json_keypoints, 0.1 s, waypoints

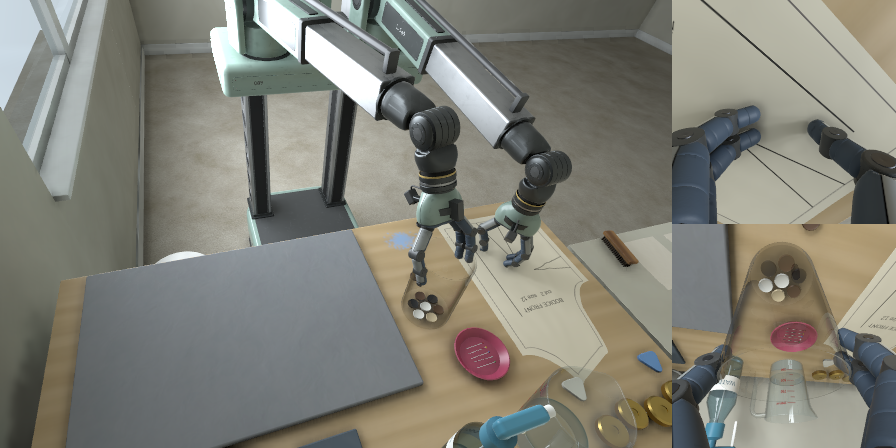R 805 5 143, 44 12 -89, -28 96 0, 91, tips 0 -55 146, 12 53 147, -12 53 147. L 725 236 17, 1 0 -100, -80 -60 0, 42, tips 0 30 145, 12 -29 146, -12 -29 146. Camera 1142 -363 679, -64 28 -72, 31 95 9
{"right": {"points": [752.4, -9.7, 249.5, 820.3, -48.3, 142.8, 789.6, 58.3, 142.4], "thumb": [0.0, -55.3, 145.8], "index": [11.5, 52.7, 146.6], "middle": [-11.5, 52.8, 146.6]}, "left": {"points": [724.1, 236.4, 136.8, 699.9, 217.5, 16.7, 749.7, 254.8, 16.9], "thumb": [0.0, 30.2, 145.3], "index": [11.5, -29.1, 146.3], "middle": [-11.5, -29.0, 146.5]}}

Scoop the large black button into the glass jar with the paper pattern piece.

{"right": {"points": [723.9, -0.4, 249.5, 789.6, -31.9, 142.8, 763.2, 60.3, 142.4], "thumb": [0.0, -23.2, 143.0], "index": [11.5, 23.9, 144.6], "middle": [-11.5, 24.0, 144.6]}, "left": {"points": [724.6, 236.8, 136.5, 700.7, 217.5, 16.5, 749.9, 254.9, 16.6], "thumb": [0.0, 30.3, 145.4], "index": [11.5, -28.6, 146.4], "middle": [-11.5, -30.5, 146.8]}}
